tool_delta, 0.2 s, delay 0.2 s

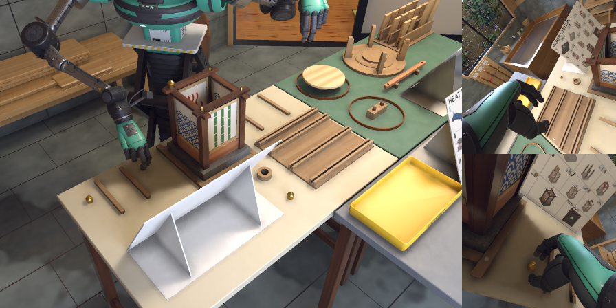R -286 941 1008, -1 100 1, 55 2 -83, 36, tips 15 21 125, 24 72 126, 6 73 125, -10 40 66, -21 39 60. L 228 599 1205, 0 100 0, -11 0 99, 36, tips 15 -21 124, 24 -72 125, 6 -72 126, -10 -40 66, -21 -39 60. Base. Camera 980, 0 67 74, 100 -1 0

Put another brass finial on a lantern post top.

R500500524499500500500t500500500i500500500m500500500r500500500l500500500 L500500500500500500501t500500500r500500500l500500500 B500500500
